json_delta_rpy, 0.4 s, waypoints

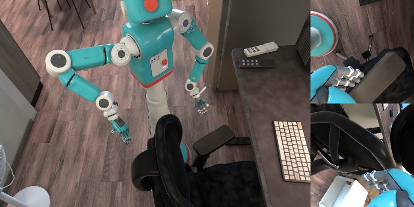R 211 -309 1093, 6 -43 -90, 87 46 -16, 63, tips 10 -8 81, 14 69 82, 3 70 83, -8 70 81, -19 68 68. L 210 178 819, 98 1 -21, 21 1 98, 61, tips 10 5 82, 14 -66 83, 3 -67 83, -8 -67 80, -19 -66 69. Camera 730 -415 1936, -53 29 -80, 59 80 -10

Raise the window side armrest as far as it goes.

{"right": {"position": {"x": 0.0, "y": 0.7, "z": -66.5}, "thumb": {"thumb_x": -0.2, "thumb_y": 0.0, "thumb_z": 0.0}, "index": {"index_x": 0.2, "index_y": -0.5, "index_z": -0.3}, "middle": {"middle_x": 0.7, "middle_y": 0.8, "middle_z": 0.2}, "ring": {"ring_x": -0.1, "ring_y": 0.1, "ring_z": 0.0}, "little": {"little_x": 0.0, "little_y": -0.3, "little_z": -0.2}}, "left": {"position": {"x": 0.6, "y": 0.0, "z": -66.8}, "rotation": {"roll": 0.0, "pitch": -0.1, "yaw": 0.0}, "thumb": {"thumb_x": 0.1, "thumb_y": 0.1, "thumb_z": 0.0}, "index": {"index_x": 0.0, "index_y": 0.2, "index_z": -0.3}, "middle": {"middle_x": 0.0, "middle_y": -0.2, "middle_z": -0.1}, "little": {"little_x": 0.0, "little_y": -0.1, "little_z": 0.2}}}
